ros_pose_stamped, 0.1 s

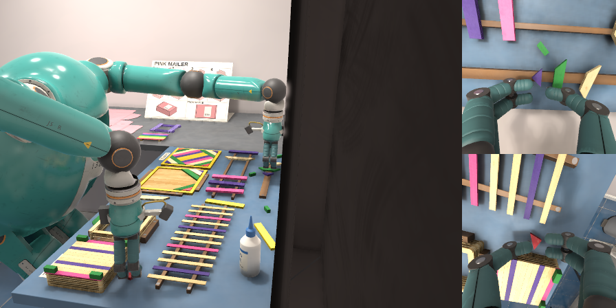R 340 -449 826, 1 0 -100, 12 -99 0, 17, tips 0 -18 129, 12 16 131, -12 16 130. L 652 33 840, 0 1 -100, 20 98 1, 17, tips 0 18 130, 12 -16 131, -12 -16 130. Base. Camera 522 -1040 1272, 1 94 -34, 100 -1 0
right_pose: {position: {x: 0.3403, y: -0.4493, z: 0.8262}, orientation: {x: -0.998, y: -0.059, z: -0.007, w: 0.002}}
right_gripper: {position: 0.0171}
right_thumb: {thumb_x: 0.0000, thumb_y: -0.0179, thumb_z: 0.1295}
right_index: {index_x: 0.0115, index_y: 0.0161, index_z: 0.1306}
right_middle: {middle_x: -0.0115, middle_y: 0.0164, middle_z: 0.1305}
left_pose: {position: {x: 0.6523, y: 0.0331, z: 0.8397}, orientation: {x: -0.099, y: -0.995, z: -0.004, w: 0.001}}
left_gripper: {position: 0.0169}
left_thumb: {thumb_x: 0.0000, thumb_y: 0.0177, thumb_z: 0.1297}
left_index: {index_x: 0.0115, index_y: -0.0164, index_z: 0.1306}
left_middle: {middle_x: -0.0115, middle_y: -0.0162, middle_z: 0.1305}
base: {forward: 0.0000, left: 0.0000, turn_left: 0.000}

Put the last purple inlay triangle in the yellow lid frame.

right_gripper: {position: 0.0175}
right_thumb: {thumb_x: 0.0000, thumb_y: -0.0177, thumb_z: 0.1294}
right_index: {index_x: 0.0115, index_y: 0.0162, index_z: 0.1305}
right_middle: {middle_x: -0.0115, middle_y: 0.0165, middle_z: 0.1304}
left_pose: {position: {x: 0.6512, y: 0.0328, z: 0.8365}, orientation: {x: -0.099, y: -0.995, z: -0.004, w: 0.000}}
left_thumb: {thumb_x: 0.0000, thumb_y: 0.0176, thumb_z: 0.1298}
left_index: {index_x: 0.0115, index_y: -0.0165, index_z: 0.1305}
left_middle: {middle_x: -0.0115, middle_y: -0.0163, middle_z: 0.1304}
base: {forward: -0.0001, left: -0.0001, turn_left: 0.000}
